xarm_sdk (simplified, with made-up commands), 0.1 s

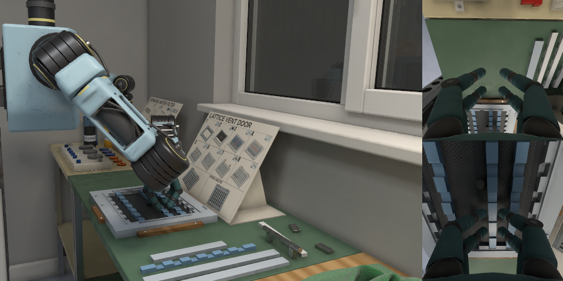R 348 -43 36, 0 0 -100, 100 1 0, 17, tips 19 -17 131, 19 17 131, -19 17 131, -19 -17 131. L 351 376 135, 0 0 -100, 100 1 0, 22, tips 19 19 131, 19 -19 131, -19 -19 131, -19 19 131. Base. Camera -34 -1079 421, 45 87 -18, 89 -45 3
right.set_servo_cartesian([347.8, -42.9, 36.5, 179.9, -0.1, 90.7])
right.set_gripper_position(133)
right.move_thumb(18.6, -16.9, 130.5)
right.move_index(18.6, 16.8, 130.6)
right.move_middle(-18.6, 16.9, 130.6)
right.move_ring(-18.6, -16.8, 130.6)
left.set_servo_cartesian([350.5, 375.6, 134.8, -179.7, 0.2, 90.6])
left.set_gripper_position(167)
left.move_thumb(18.5, 19.2, 130.6)
left.move_index(18.6, -19.0, 130.9)
left.move_middle(-18.6, -18.7, 130.8)
left.move_ring(-18.6, 18.9, 130.8)
base.move(0.0, 0.0, 0.0)

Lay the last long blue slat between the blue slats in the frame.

right.set_servo_cartesian([341.6, -65.5, 54.2, 179.9, 0.0, 97.6])
right.set_gripper_position(155)
right.move_thumb(18.6, -18.4, 130.5)
right.move_index(18.6, 18.2, 130.6)
right.move_middle(-18.6, 18.4, 130.6)
right.move_ring(-18.6, -18.3, 130.5)
left.set_servo_cartesian([350.4, 375.6, 134.9, -179.7, 0.1, 90.6])
left.set_gripper_position(169)
left.move_thumb(18.5, 18.4, 130.6)
left.move_index(18.6, -19.2, 130.9)
left.move_middle(-18.6, -18.4, 130.7)
left.move_ring(-18.6, 19.0, 130.7)
base.move(-0.1, 0.0, 0.0)
